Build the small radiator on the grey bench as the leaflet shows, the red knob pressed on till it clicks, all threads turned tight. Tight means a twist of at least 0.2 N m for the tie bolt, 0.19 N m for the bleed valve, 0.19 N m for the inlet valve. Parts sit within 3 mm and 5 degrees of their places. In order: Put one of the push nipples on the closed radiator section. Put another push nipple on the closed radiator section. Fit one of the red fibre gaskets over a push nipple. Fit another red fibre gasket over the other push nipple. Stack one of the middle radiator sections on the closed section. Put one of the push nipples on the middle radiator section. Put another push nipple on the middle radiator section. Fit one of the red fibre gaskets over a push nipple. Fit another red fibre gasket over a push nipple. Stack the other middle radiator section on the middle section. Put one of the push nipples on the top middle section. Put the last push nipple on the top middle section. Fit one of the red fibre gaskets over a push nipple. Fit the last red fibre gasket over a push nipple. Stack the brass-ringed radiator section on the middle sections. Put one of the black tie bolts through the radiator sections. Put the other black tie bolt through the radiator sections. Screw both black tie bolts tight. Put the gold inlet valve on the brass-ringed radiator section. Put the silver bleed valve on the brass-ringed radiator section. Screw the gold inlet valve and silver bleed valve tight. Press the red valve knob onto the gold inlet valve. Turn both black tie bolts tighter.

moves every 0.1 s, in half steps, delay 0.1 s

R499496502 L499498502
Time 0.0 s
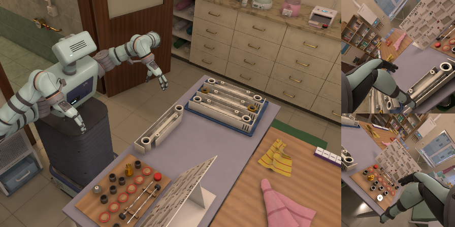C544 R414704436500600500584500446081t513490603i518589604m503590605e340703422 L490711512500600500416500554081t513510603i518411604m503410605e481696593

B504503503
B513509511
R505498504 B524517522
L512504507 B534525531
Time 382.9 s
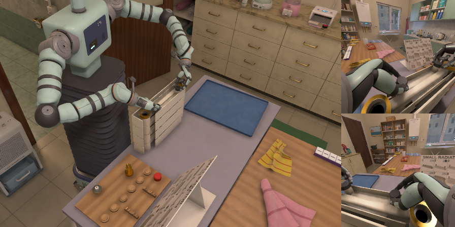C544 R492721486548567556576500435011t510524604i514557606m505538552e393688433 L518721521448567448429500571013t515478605i513445605m506462552e499680629

Rt500499500i500502500 Lt501501500i500499500
Rt500499500i500502499 Lt500502500i500499500
Rt500498500i500502500 Lt500503500i500499500
Rt501496500i501503500 Lt499505500i500495500m500501504
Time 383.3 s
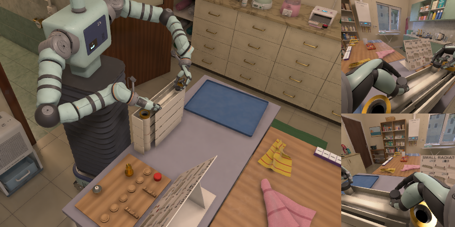C544 R492721486549567556575500434014t509522604i514559606m505537553e393689433 L518720522447567448430500571016t515480605i512442605m506462552e499680629

Lt498503500i500495500m500502506
Ri500501500m500500502 Lt498501500i500497500m500501507
Rt502499500i499500499m500500505 Lm499500506
Rt502499501m500499506
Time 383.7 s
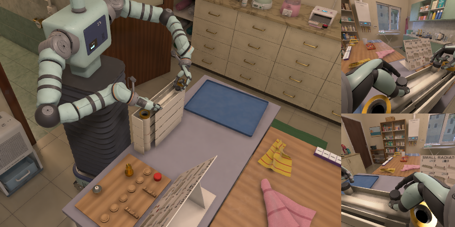C544 R492721486549567556575500434019t510518604i515562606m505537554e393689433 L518721522447567448430500571021t514484605i512438605m506464558e499680629

Ri499500500m500499506 Lm500500503
Ri499500500m500500504
Rt501500500m500500503 Lm500500501
hold
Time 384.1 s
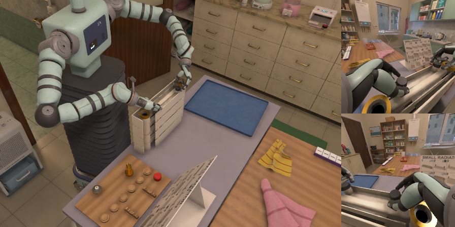C544 R492721486549567556575500434019t512517605i513562605m505536561e393689433 L518721522447567448430500571021t513484605i512438605m506464562e499680629

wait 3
L497500501
hold
hold
L499496502
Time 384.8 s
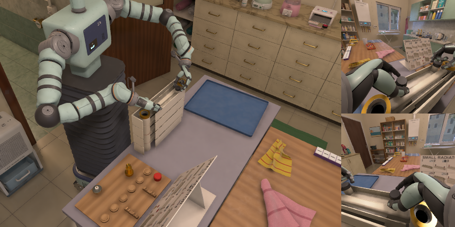C544 R492721486549567556575500434019t512517604i513562605m505536562e393689433 L518721522447567448430500571021t513484605i512438605m505464562e499680629

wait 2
R497488501t501497500i500502500
R497478501
R499468502t500498500i500502500
R499466502t500499500e509472493
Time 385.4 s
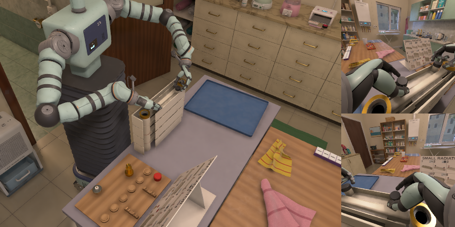C544 R492719486549567556575500434021t513516604i513563605m505536562e393688433 L518721522447567448430500571021t513484605i512438605m505464562e499680629

R499476502e506478494
R497490501e503494499
hold
hold
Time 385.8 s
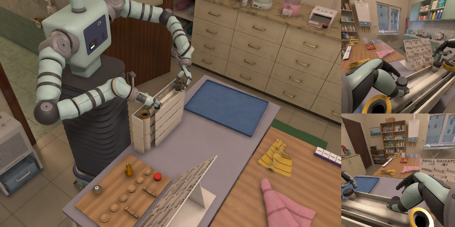C544 R492714486549567556575500434023t513515604i513564605m505536562e394684431 L518721522447567448430500571021t513484605i512438605m505464562e499680629

hold
Rt500497501i500504501m500500504
Rt500489501i502512501m499504519
Rt500481501i504518501m499521536
Rt500479498i505518499m500542537
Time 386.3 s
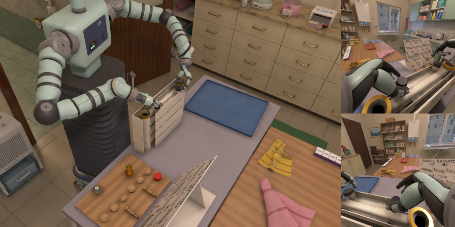C544 R492714486549567556575500434032t513509605i514571606m505537573e394684431 L518721522447567448430500571021t513484605i512438605m505464562e499680629

Rt500484498i506514498m501551525
Rt500491498m501535508
Rm501519501
hold
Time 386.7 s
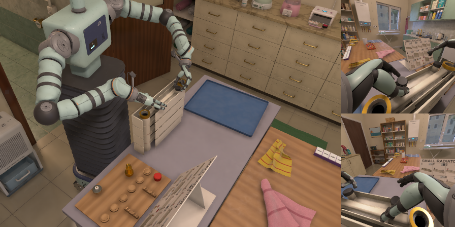C544 R492714486549567556575500434081t513490604i520588605m505586605e394684431 L518721522447567448430500571021t513484605i512438605m505464562e499680629

hold
R485466477490492505500t500507501i500497501m500497500 L497488501t499502500i500498500
R473440452480484508500t500512501i500492501m500490500 L497476501
R466460441478480509500t500515501i500488501m500488500 L497468501t500502500
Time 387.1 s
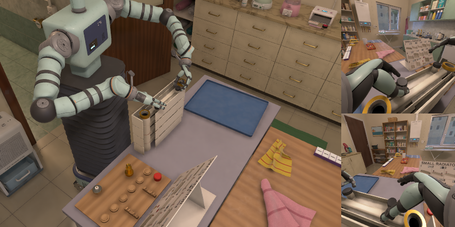C544 R490710482545571554578498437081t513493604i520587605m505588605e393679430 L518719521447567448430500571022t513484605i512437605m505464562e499680629

R464496436478480509500t500506500i500489500m500489500 L499466508501498498500
R460520428476480508500t500505500i500493499m500496500 L510474544512496491500
R457534425475480510500m500495500 L524484581521492484500
R458544427475480510500t500506500i500501500m500498500 L531488596526490480500
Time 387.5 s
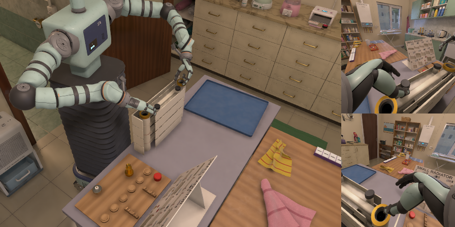C544 R481711466532583546587494451059t513504605i520574605m505577605e382662428 L520714528452573451428499569024t513486605i512436605m505463562e500673633

R461552433475480510500t500514499i499497500m500493499 L532490599528492480500e485438552
R465562438475478510500t500502500i500498500m500499500 L533490597526492480500
R468570446473478509500t500497500i500499500m500499500 L531490596526490480500
R474578454473478509500 L531490596528490480500
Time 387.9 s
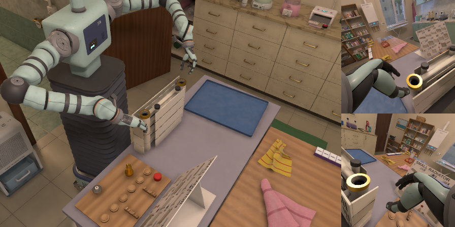C544 R472725451519592534594493467048t513512604i520572605m505572605e376656428 L528713550468588464423498563024t513486605i512436605m505463562e496660646

R476582460473478509500 L532492594528492480500
R478588467473480509500 L532492594528492480500
R480592472473480509500 L531490596528490480500
R482592472473480509500 L529492596527490478500
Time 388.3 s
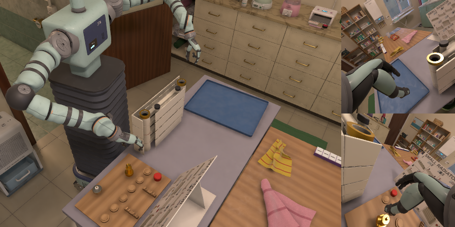C544 R467745441508598517599495484054t513506605i520573605m505573605e379663428 L536712572485597482418498557024t513486605i512436605m505463562e491653656

R482590472475480510500 L530492594526490480500
R485578477480484508500 L526492582520492486500
R488562481488490504500 L521494565514496490500
R491534488493496502500 L512496538508498495500
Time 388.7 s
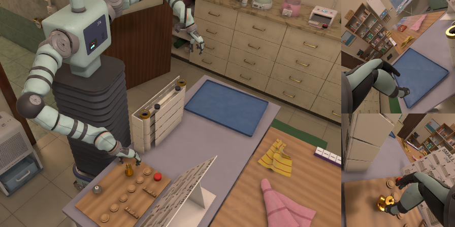C544 R464764435500600502600500498054t513506605i520573605m505573605e383673428 L544710591499600498414500551024t513486605i512436605m505463562e484649663

R496508499
hold
L497498501
hold
hold
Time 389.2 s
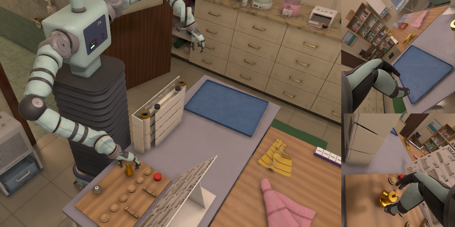C544 R463767434500600500600500499054t513506605i520573605m505573605e384676429 L545710594500600500414500551024t513486605i512436605m505463562e483648665

R498514499
R497530501
R497530501
R497522501
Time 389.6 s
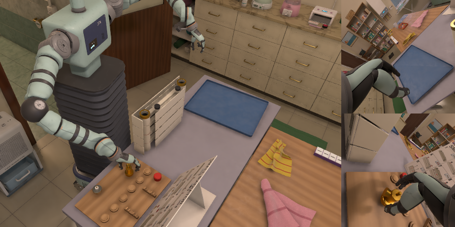C544 R463772434500600500600500499054t513506605i520573605m505573605e385679430 L545710594500600500414500551024t513486605i512436605m505463562e483648665

R499520502
R497518501 L497496501
R497512501
R499508502
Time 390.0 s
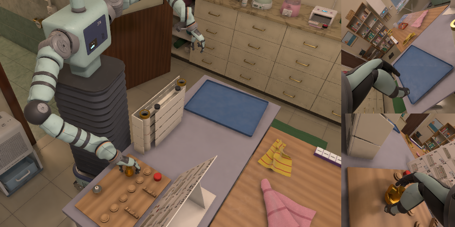C544 R463777434500600500600500499054t513506605i520573605m505573605e386683431 L545710594500600500414500551024t513486605i512436605m505463562e483648665

hold
hold
Rt500503500i500497500m500497500
Rt500508500i500492500m500492500
Rt500512500i500488500m500488500
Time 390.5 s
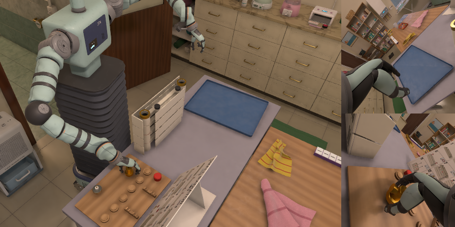C544 R463778434500600500600500499052t513507605i520572605m505572605e386684431 L545710594500600500414500551024t513486605i512436605m505463562e483648665

Rt500512500i500488500m500488500
Rt500510500i500489500m500489500
Rt500499500i500499500m500499500
Rt500505498i499498499m500498498
